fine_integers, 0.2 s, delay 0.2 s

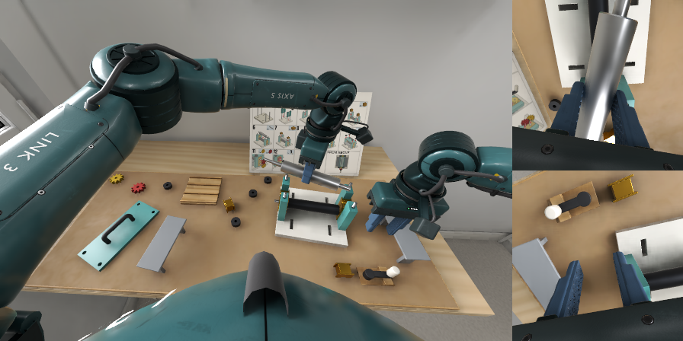R 336 -273 143, -2 1 -100, 14 99 1, 35. L 458 -121 186, 0 1 -100, -91 42 0, 31. Base. Camera 111 2 539, 71 2 -71, 3 -100 0
33555,-27274,14271,-2186,-31157,-150,3457,45803,-12105,18571,-16820,26440,142,3107,0,0,0

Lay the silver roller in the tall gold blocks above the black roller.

33539,-27254,14291,-2179,-31149,-173,3457,44592,-15340,15216,-20547,23666,6,0,4,1,0
